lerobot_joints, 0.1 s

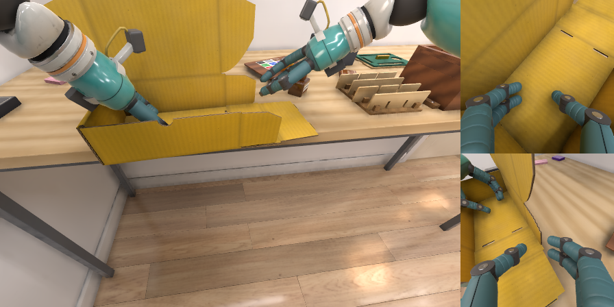R joints 42 37 -16 84 81 -69 43, 560 -142 853, 27 73 -63, 92 -39 -6, 32, tips 0 -25 146, 12 24 147, -12 24 147. L joints 33 10 -10 107 24 -95 66, 498 86 822, 38 -34 -86, -77 -63 -9, 47, tips 0 31 144, 12 -32 146, -12 -32 146. Torso joints 469. Base. Head -8 44. Camera 187 -11 1024, 72 -10 -69, -13 -99 0
{"right_j1.pos": 41.6, "right_j2.pos": 37.3, "right_j3.pos": -16.2, "right_j4.pos": 83.9, "right_j5.pos": 81.4, "right_j6.pos": -68.7, "right_j7.pos": 43.3, "right_grip.pos": 26, "right_thumb_x.pos": 0.0, "right_thumb_y.pos": -25.3, "right_thumb_z.pos": 145.5, "right_index_x.pos": 11.5, "right_index_y.pos": 24.0, "right_index_z.pos": 146.6, "right_middle_x.pos": -11.5, "right_middle_y.pos": 24.0, "right_middle_z.pos": 146.6, "left_j1.pos": 33.0, "left_j2.pos": 9.6, "left_j3.pos": -10.4, "left_j4.pos": 107.5, "left_j5.pos": 24.2, "left_j6.pos": -95.0, "left_j7.pos": 66.3, "left_grip.pos": 37, "left_thumb_x.pos": 0.0, "left_thumb_y.pos": 31.5, "left_thumb_z.pos": 144.3, "left_index_x.pos": 11.5, "left_index_y.pos": -32.4, "left_index_z.pos": 146.4, "left_middle_x.pos": -11.5, "left_middle_y.pos": -32.2, "left_middle_z.pos": 146.0, "t1.pos": 469.5, "forward.pos": 0.0, "left.pos": 0.0, "turn_left.pos": 0.0, "pan.pos": -7.6, "tilt.pos": 43.9}

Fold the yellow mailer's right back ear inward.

{"right_j1.pos": 42.1, "right_j2.pos": 37.4, "right_j3.pos": -16.1, "right_j4.pos": 83.9, "right_j5.pos": 81.4, "right_j6.pos": -68.8, "right_j7.pos": 43.4, "right_grip.pos": 26, "right_thumb_x.pos": 0.0, "right_thumb_y.pos": -25.6, "right_thumb_z.pos": 145.2, "right_index_x.pos": 11.5, "right_index_y.pos": 24.4, "right_index_z.pos": 146.7, "right_middle_x.pos": -11.5, "right_middle_y.pos": 24.3, "right_middle_z.pos": 146.7, "left_j1.pos": 32.6, "left_j2.pos": 9.5, "left_j3.pos": -11.2, "left_j4.pos": 106.3, "left_j5.pos": 23.0, "left_j6.pos": -93.7, "left_j7.pos": 66.1, "left_grip.pos": 42, "left_thumb_x.pos": 0.0, "left_thumb_y.pos": 38.9, "left_thumb_z.pos": 147.0, "left_index_x.pos": 11.5, "left_index_y.pos": -33.3, "left_index_z.pos": 146.3, "left_middle_x.pos": -11.5, "left_middle_y.pos": -31.7, "left_middle_z.pos": 146.5, "t1.pos": 468.1, "forward.pos": 0.0, "left.pos": 0.0, "turn_left.pos": 0.0, "pan.pos": -7.6, "tilt.pos": 43.9}
